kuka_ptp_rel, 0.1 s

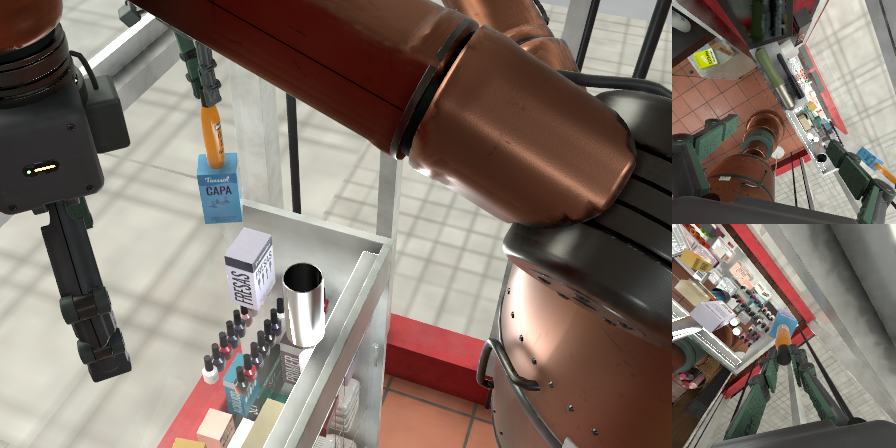R joints 26 119 -35 94 115 -86 -25, 353 -719 1146, -10 -4 -99, 34 -94 0, 21. L joints 137 13 -98 37 140 -105 53, 580 -105 1391, 0 0 -100, 0 -100 0, 138. Torso joints 451. Camera 553 279 1784, -29 -67 -69, -92 40 0

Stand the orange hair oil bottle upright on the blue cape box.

R: PTP_REL {A1 0.01, A2 -0.03, A3 0.04, A4 -0.07, A5 -0.02, A6 -0.07, A7 -0.03}
R: GRIP(45.2)
L: PTP_REL {A1 0.02, A2 0.05, A3 -0.01, A4 0.09, A5 0.02, A6 0.03, A7 0.03}
